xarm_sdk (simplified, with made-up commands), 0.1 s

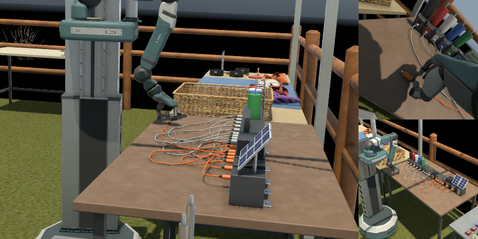R 71 354 16, -7 1 -100, 19 98 0, 11, tips 17 29 106, 17 65 108, 7 44 74. Base. Camera 2288 342 498, -98 3 -21, 2 100 4
arm.set_servo_cartesian([71.2, 354.4, 16.4, -179.9, -4.4, 169.3])
arm.set_gripper_position(96)
arm.move_thumb(17.5, 28.7, 106.4)
arm.move_index(17.4, 65.2, 107.7)
arm.move_middle(6.6, 43.8, 74.5)
base.move(0.0, 0.0, 0.0)

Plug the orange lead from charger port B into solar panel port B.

arm.set_servo_cartesian([65.7, 354.6, 11.8, -180.0, -5.3, 168.8])
arm.move_thumb(17.4, 28.8, 106.3)
arm.move_index(17.3, 65.7, 107.7)
arm.move_middle(6.6, 43.9, 74.7)
